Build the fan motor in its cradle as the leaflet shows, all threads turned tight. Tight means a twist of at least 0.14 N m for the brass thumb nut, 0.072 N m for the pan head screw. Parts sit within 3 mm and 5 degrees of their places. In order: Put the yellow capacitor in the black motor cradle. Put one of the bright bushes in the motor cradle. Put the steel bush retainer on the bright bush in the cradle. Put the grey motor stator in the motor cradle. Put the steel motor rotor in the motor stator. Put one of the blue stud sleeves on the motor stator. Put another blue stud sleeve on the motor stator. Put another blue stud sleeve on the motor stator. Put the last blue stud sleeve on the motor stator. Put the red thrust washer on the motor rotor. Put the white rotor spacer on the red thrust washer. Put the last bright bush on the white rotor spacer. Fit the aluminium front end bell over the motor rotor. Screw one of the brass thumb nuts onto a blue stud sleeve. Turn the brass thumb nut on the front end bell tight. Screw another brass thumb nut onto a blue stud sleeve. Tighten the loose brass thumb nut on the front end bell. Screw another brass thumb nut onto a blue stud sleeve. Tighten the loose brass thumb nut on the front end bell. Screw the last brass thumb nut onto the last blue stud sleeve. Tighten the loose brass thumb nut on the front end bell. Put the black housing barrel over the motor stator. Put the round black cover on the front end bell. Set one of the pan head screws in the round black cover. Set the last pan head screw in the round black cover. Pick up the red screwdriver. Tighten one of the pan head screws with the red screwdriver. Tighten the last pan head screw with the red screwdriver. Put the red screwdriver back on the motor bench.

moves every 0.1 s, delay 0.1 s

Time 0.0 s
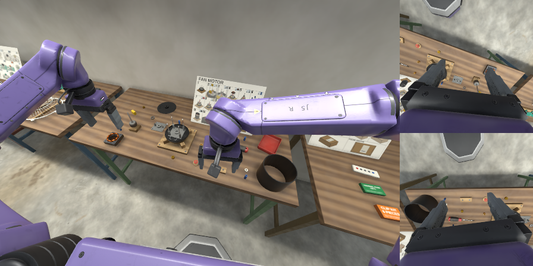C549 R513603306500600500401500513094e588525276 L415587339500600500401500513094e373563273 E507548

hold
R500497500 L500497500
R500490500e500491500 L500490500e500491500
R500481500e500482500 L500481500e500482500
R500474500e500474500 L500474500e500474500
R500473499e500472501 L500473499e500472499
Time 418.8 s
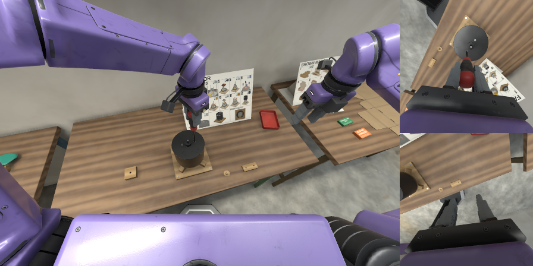C558 R583589322500600500600500507046e630561257 L493595325499600499443500582029e438505273 E500557

L499504500499581499500
L500504500499581499500
L499504500499581499500e482514517
L499504501499581499500e485513515
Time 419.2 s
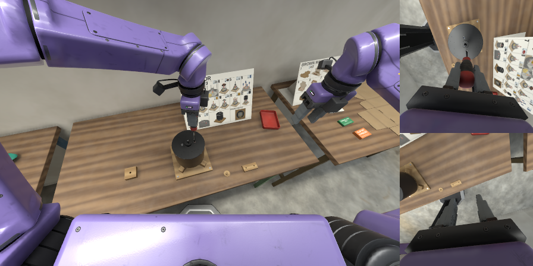C558 R583589322500600500600500507046e630561257 L493594325499600499522501597029e431509279 E500557

L499504500499581499500
L500504500499581500500
L500504500500581500500
L499504500499581500500
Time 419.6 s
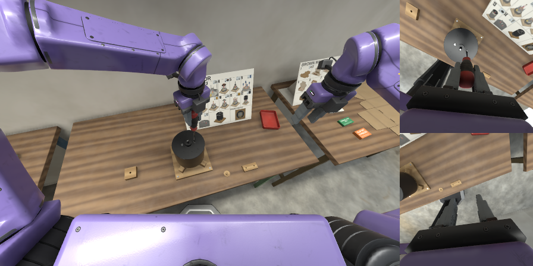C558 R583589322500600500600500507046e630561257 L493595325498600500588501548029e427512283 E500557

L499504501499581500500
L499504501499581500500e489512510
L499504501499581500500e490511509
L499504500500581500500e491510508
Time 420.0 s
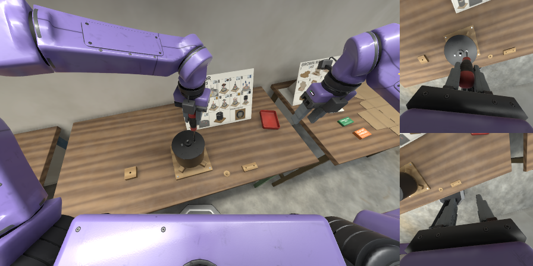C558 R583589322500600500600500507046e630561257 L493595325498600501594502466029e423516287 E500557

L499504500500581500500e491511508
L499504500500581500500e491511508
L499504501500581500500e492511508
L499504501500581500500e493511507
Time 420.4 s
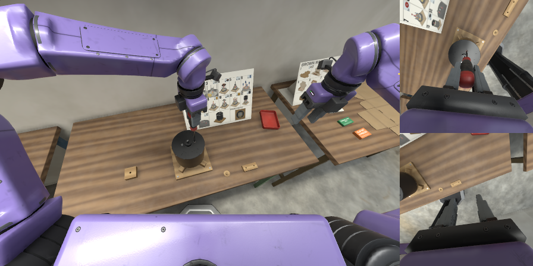C558 R583589322500600500600500507046e630561257 L493595325500600502537502407029e420519289 E500557

L499504501500581500500e493511507
L500504501500582500500e494510507
L500504501500582500500e495510507
L500504501500582500500e495509507
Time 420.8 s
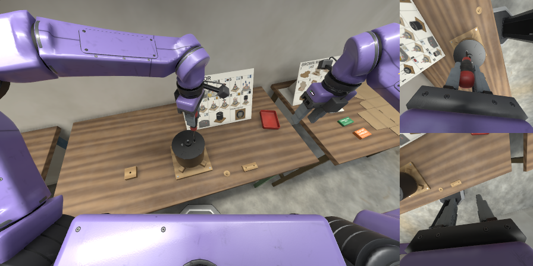C558 R583589322500600500600500507046e630561257 L493595325501600501455502410029e418522290 E500557

L500504501500581500500e496509506
L499504501500581500500e496509506
L499504501500581500500e496508505
L499504500500581499500e497508505
